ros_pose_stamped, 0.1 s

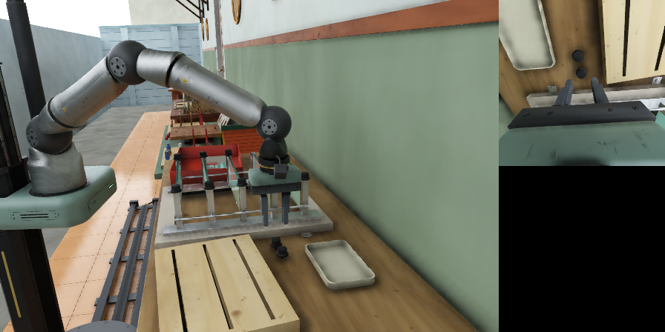R 661 -244 879, 0 0 -100, -98 -18 0, 36. Base. Camera 623 -1026 1253, -2 95 -30, 100 1 -4
pose: {position: {x: 0.6606, y: -0.2445, z: 0.8789}, orientation: {x: 0.767, y: -0.642, z: 0.000, w: 0.002}}
gripper: {position: 0.0356}
base: {forward: 0.0000, left: 0.0000, turn_left: 0.000}

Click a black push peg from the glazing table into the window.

pose: {position: {x: 0.6607, y: -0.2445, z: 0.8770}, orientation: {x: 0.767, y: -0.642, z: 0.000, w: 0.002}}
base: {forward: 0.0001, left: 0.0000, turn_left: 0.000}
